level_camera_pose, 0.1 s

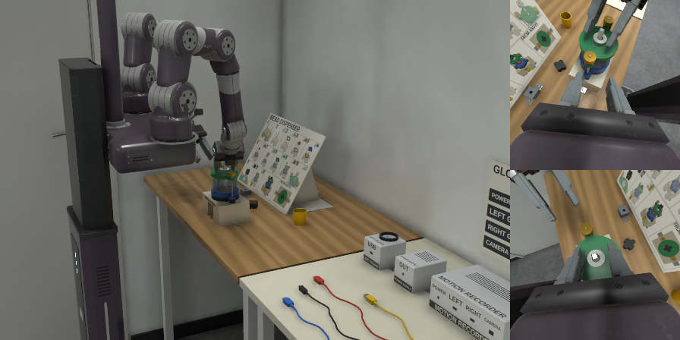R -104 622 2021, -18 72 67, 97 0 25, 46. L -180 618 2109, 49 64 -59, -77 0 -64, 44. Base. Camera 803, 0 30 95, 100 0 0
R474655755482572567597500525046 L455654777549564441423500436044 B500500500

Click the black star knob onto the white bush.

R474651755
